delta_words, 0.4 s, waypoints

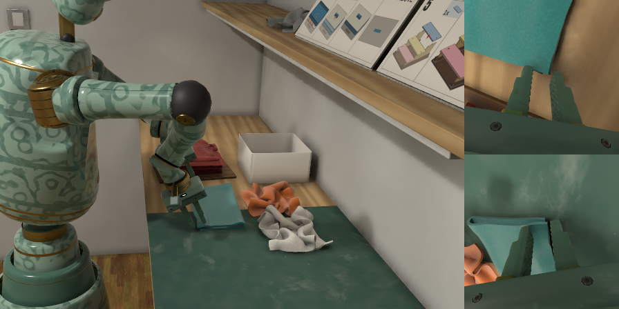R -61 664 1256, 40 90 16, -89 42 -18, 22. L -102 664 1520, 43 90 3, -88 43 -19, 22. Base. Camera 693, 2 35 94, 100 -5 0

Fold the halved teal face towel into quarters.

R up 37 near 10 tipnear 7 ccw 9 tipleft 5 open 3 L left 9 up 39 away 1 ccw 3 tipleft 5 open 3 B500500500
